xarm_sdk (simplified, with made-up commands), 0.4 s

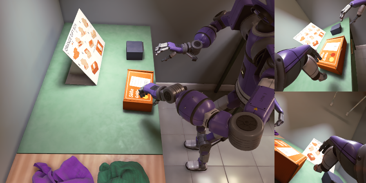R 453 -175 954, 74 18 -64, 64 11 76, 52, tips 15 13 124, 21 80 126, 4 80 125, -13 81 121. L 502 154 958, 10 -10 -99, -70 70 -14, 52, tips 15 -13 124, 21 -81 126, 4 -80 126, -13 -81 122. Base. Camera 565 798 1773, 0 -64 -77, -100 -8 6
right.set_servo_cartesian([452.7, -175.0, 953.8, 130.1, -2.1, 101.9])
right.set_gripper_position(458)
right.move_thumb(14.7, 13.5, 124.4)
right.move_index(21.5, 80.1, 125.6)
right.move_middle(3.6, 80.3, 125.1)
right.move_ring(-12.7, 80.8, 121.5)
left.set_servo_cartesian([502.2, 153.7, 958.1, -171.9, 0.0, -135.3])
left.set_gripper_position(463)
left.move_thumb(15.2, -13.1, 124.5)
left.move_index(21.2, -80.8, 125.5)
left.move_middle(4.2, -79.9, 125.7)
left.move_ring(-12.6, -81.0, 121.9)
base.move(0.0, 0.0, 0.0)

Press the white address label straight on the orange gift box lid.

right.set_servo_cartesian([451.3, -174.3, 953.9, 130.1, -2.1, 101.9])
right.move_thumb(14.8, 13.5, 124.4)
right.move_index(21.4, 80.2, 125.6)
right.move_middle(3.7, 80.3, 125.0)
right.move_ring(-12.6, 80.5, 121.5)
left.set_servo_cartesian([502.0, 153.9, 958.1, -171.9, 0.0, -135.4])
left.set_gripper_position(461)
left.move_thumb(15.1, -12.4, 124.4)
left.move_index(21.1, -81.3, 125.9)
left.move_middle(4.2, -79.7, 125.7)
left.move_ring(-12.6, -80.4, 121.9)
base.move(-0.2, 0.0, 0.0)
